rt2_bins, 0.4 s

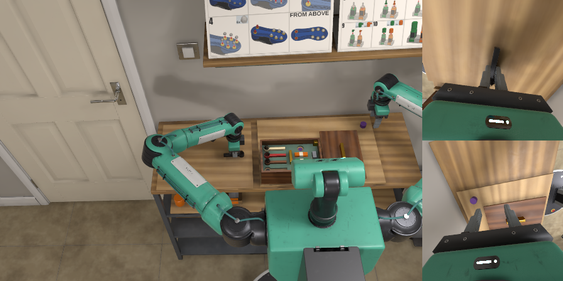R 633 -331 156, 0 0 -100, -100 2 0, 53. L 579 262 35, 0 0 -100, 100 1 0, 11. Base. Camera -534 214 1637, 59 8 -80, 1 -100 -9

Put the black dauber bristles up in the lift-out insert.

0 128 128 128 128 128 128 132 125 124 158 128 128 109 255 128 128 128
